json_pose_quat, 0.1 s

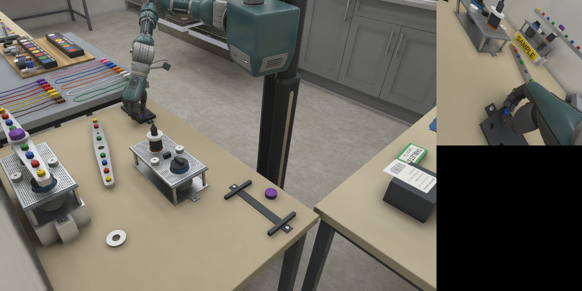R 456 -106 827, -1 1 -100, 74 68 0, 13, tips 15 35 124, 24 66 126, 7 62 124, -10 41 61, -21 40 55. Base. Camera 666 937 1458, -36 -71 -60, -89 46 -1
{"arm": {"position": [0.456, -0.106, 0.827], "rotation": [0.006, -0.402, -0.916, 0.000], "gripper": 0.013, "thumb": [0.015, 0.035, 0.124], "index": [0.024, 0.066, 0.126], "middle": [0.007, 0.062, 0.124], "ring": [-0.010, 0.041, 0.061], "little": [-0.021, 0.040, 0.055]}, "base": [0.000, 0.000, 0.000]}

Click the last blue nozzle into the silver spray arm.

{"arm": {"position": [0.456, -0.106, 0.826], "rotation": [0.007, -0.402, -0.916, 0.001], "gripper": 0.021, "thumb": [0.015, 0.028, 0.125], "index": [0.024, 0.065, 0.126], "middle": [0.007, 0.066, 0.125], "ring": [-0.010, 0.041, 0.064], "little": [-0.021, 0.040, 0.058]}}
